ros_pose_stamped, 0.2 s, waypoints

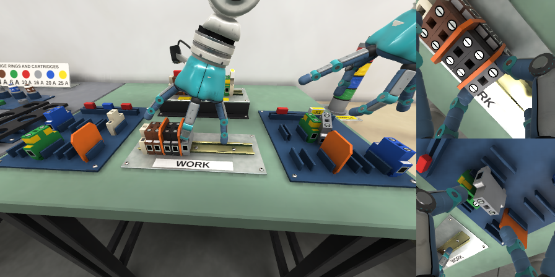R 465 -212 100, 18 22 -96, -98 2 -18, 49, tips 0 -32 123, 96 0 108, 0 31 123, -96 0 108. L 408 83 49, -4 32 -95, 100 6 -2, 33, tips 0 22 122, 76 0 122, 0 -24 122, -76 0 122. Base. Head 7 36. Camera 163 11 207, 80 10 -59, 13 -99 0
right_pose: {position: {x: 0.4649, y: -0.2124, z: 0.0996}, orientation: {x: -0.699, y: 0.700, z: 0.013, w: 0.145}}
right_gripper: {position: 0.0490}
right_thumb: {thumb_x: 0.0000, thumb_y: -0.0316, thumb_z: 0.1234}
right_index: {index_x: 0.0962, index_y: 0.0000, index_z: 0.1085}
right_middle: {middle_x: 0.0000, middle_y: 0.0308, middle_z: 0.1231}
right_ring: {ring_x: -0.0962, ring_y: 0.0000, ring_z: 0.1085}
left_pose: {position: {x: 0.4076, y: 0.0833, z: 0.0492}, orientation: {x: -0.676, y: -0.718, z: -0.107, w: 0.126}}
left_gripper: {position: 0.0327}
left_thumb: {thumb_x: 0.0000, thumb_y: 0.0225, thumb_z: 0.1216}
left_index: {index_x: 0.0762, index_y: 0.0000, index_z: 0.1218}
left_middle: {middle_x: 0.0000, middle_y: -0.0237, middle_z: 0.1219}
left_ring: {ring_x: -0.0763, ring_y: 0.0000, ring_z: 0.1218}
base: {forward: 0.0000, left: 0.0000, turn_left: 0.000}
head: {pan: 0.130, tilt: 0.628}

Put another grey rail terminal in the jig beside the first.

right_pose: {position: {x: 0.4537, y: -0.2034, z: 0.0883}, orientation: {x: -0.683, y: 0.710, z: -0.053, w: 0.159}}
right_gripper: {position: 0.0503}
right_thumb: {thumb_x: 0.0000, thumb_y: -0.0321, thumb_z: 0.1234}
right_index: {index_x: 0.0964, index_y: 0.0000, index_z: 0.1083}
right_middle: {middle_x: 0.0000, middle_y: 0.0318, middle_z: 0.1231}
right_ring: {ring_x: -0.0964, ring_y: 0.0000, ring_z: 0.1083}
left_pose: {position: {x: 0.4073, y: 0.0831, z: 0.0384}, orientation: {x: -0.676, y: -0.718, z: -0.107, w: 0.126}}
left_gripper: {position: 0.0179}
left_thumb: {thumb_x: 0.0000, thumb_y: -0.0095, thumb_z: 0.0996}
left_index: {index_x: 0.0767, index_y: 0.0000, index_z: 0.1214}
left_middle: {middle_x: 0.0000, middle_y: 0.0203, middle_z: 0.0854}
left_ring: {ring_x: -0.0768, ring_y: 0.0000, ring_z: 0.1214}
base: {forward: 0.0002, left: 0.0000, turn_left: 0.000}
